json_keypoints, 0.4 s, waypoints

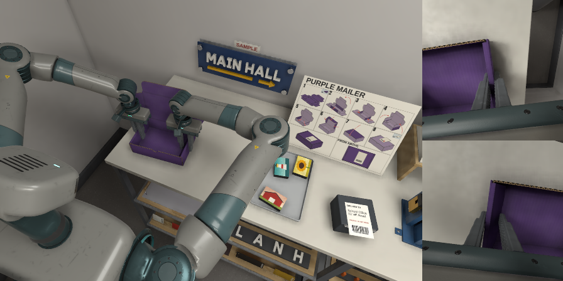R 577 -42 30, 0 1 -100, -3 100 1, 30. L 572 174 24, 0 0 -100, -4 100 0, 9. Base. Camera -5 -351 924, 58 20 -79, 33 -94 1
{"right": {"points": [577.3, -42.8, 150.5, 578.2, -66.9, 30.3, 576.7, -17.1, 30.7]}, "left": {"points": [571.7, 174.2, 143.5, 571.2, 188.5, 23.5, 572.2, 159.5, 23.6]}, "base": [0.0, 0.0, 0.000]}

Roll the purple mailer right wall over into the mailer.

{"right": {"points": [577.5, -50.3, 155.7, 577.8, -66.2, 35.5, 576.8, -31.8, 35.8]}, "left": {"points": [571.9, 174.2, 142.6, 571.3, 187.4, 22.6, 572.3, 161.4, 22.5]}, "base": [0.3, 0.4, 0.000]}
